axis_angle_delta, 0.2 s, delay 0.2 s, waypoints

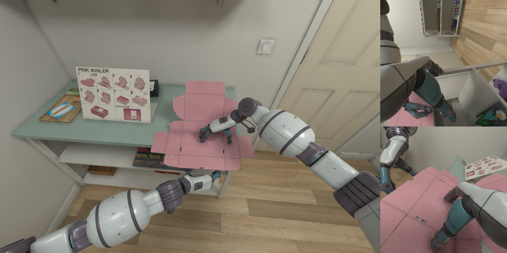R 703 -73 820, 1 4 -100, -2 100 4, 119, tips 22 -15 151, 30 130 154, 6 131 154. L 547 -8 764, 83 2 -56, -3 100 0, 119, tips 21 14 152, 30 -128 154, 6 -130 155. Base. Head 6 47. Camera 169 8 1486, 68 7 -73, 10 -99 0

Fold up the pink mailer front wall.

right position: -0.1 -0.2 -1.0; rotation: 0.77 0.42 -0.48 0.7; thumb: -0.1 0.2 0.0; index: 0.0 0.0 0.0; middle: 0.0 -0.1 0.1
left position: 0.3 0.0 -0.2; rotation: -0.35 0.77 -0.53 0.3; thumb: 0.1 0.0 0.0; index: 0.0 -0.1 0.0; middle: 0.0 0.0 0.0
base: 0.0 0.0 0.0
